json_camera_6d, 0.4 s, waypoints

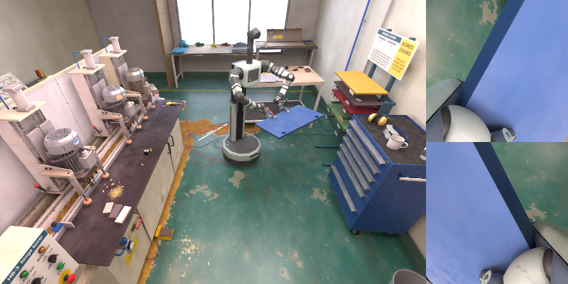R 605 -214 2048, 66 26 -71, 15 87 46, 13, tips 12 30 102, 17 55 105, 3 55 104, -11 54 101. L 755 -279 2118, 37 39 -84, -18 -86 -48, 12, tips 12 -29 102, 17 -54 105, 2 -54 105, -11 -53 102. Base. Camera 2047, -4 -79 -61
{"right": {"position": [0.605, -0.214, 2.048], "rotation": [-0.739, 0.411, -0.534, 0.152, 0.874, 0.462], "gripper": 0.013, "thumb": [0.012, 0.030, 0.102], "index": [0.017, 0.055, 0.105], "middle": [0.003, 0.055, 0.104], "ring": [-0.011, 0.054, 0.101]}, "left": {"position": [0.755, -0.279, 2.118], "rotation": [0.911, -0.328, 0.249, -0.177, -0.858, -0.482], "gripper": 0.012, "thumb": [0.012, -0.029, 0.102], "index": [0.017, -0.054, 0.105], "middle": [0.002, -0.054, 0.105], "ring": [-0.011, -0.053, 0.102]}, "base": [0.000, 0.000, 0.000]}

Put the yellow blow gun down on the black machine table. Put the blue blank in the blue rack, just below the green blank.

{"right": {"position": [0.605, -0.217, 2.046], "rotation": [-0.735, 0.416, -0.536, 0.176, 0.880, 0.442], "gripper": 0.000, "thumb": [0.013, 0.051, 0.093], "index": [0.017, 0.029, 0.093], "middle": [0.004, 0.041, 0.098], "ring": [-0.010, 0.043, 0.097]}, "left": {"position": [0.754, -0.282, 2.116], "rotation": [0.913, -0.319, 0.255, -0.178, -0.872, -0.456], "gripper": 0.000, "thumb": [0.014, -0.054, 0.090], "index": [0.017, -0.025, 0.090], "middle": [0.004, -0.036, 0.096], "ring": [-0.010, -0.043, 0.097]}, "base": [-0.020, 0.013, 0.252]}
